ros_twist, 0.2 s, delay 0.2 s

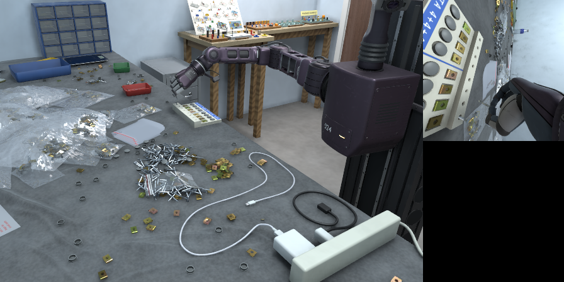R 454 -515 75, 58 -42 -70, 59 81 0, 0, tips 15 33 90, 16 45 92, 6 37 57, -8 35 50, -18 34 46. Base. Camera 726 705 512, -29 -84 -45, -95 32 1

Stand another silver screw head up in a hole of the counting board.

twist: {linear: {x: -0.002, y: -0.006, z: -0.020}, angular: {x: -0.18, y: -0.26, z: -0.01}}
gripper: {position: 0.000}
thumb: {thumb_x: 0.000, thumb_y: 0.000, thumb_z: 0.000}
index: {index_x: 0.000, index_y: 0.000, index_z: 0.000}
middle: {middle_x: 0.000, middle_y: 0.000, middle_z: 0.000}
ring: {ring_x: 0.000, ring_y: 0.000, ring_z: 0.000}
little: {little_x: 0.000, little_y: 0.000, little_z: 0.000}
cmd_vel: {linear: {x: 0.000, y: 0.000}, angular: {z: 0.00}}
